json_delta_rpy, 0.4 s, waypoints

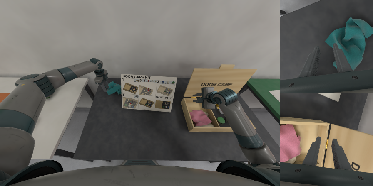R 552 -408 166, 56 0 -83, 83 0 56, 30. L 709 302 92, -1 0 -100, 98 -20 -1, 36. Base. Head 0 52. Camera 131 -1 770, 61 0 -79, 0 -100 0

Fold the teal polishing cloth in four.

{"right": {"position": {"x": 0.1, "y": -0.2, "z": -0.2}, "rotation": {"roll": 0.0, "pitch": -0.1, "yaw": 0.0}}, "left": {"position": {"x": 11.2, "y": -3.4, "z": -9.1}, "rotation": {"roll": 0.1, "pitch": -0.5, "yaw": -1.0}}, "base": {"forward": 0.1, "left": 0.0, "turn_left": 0.0}}
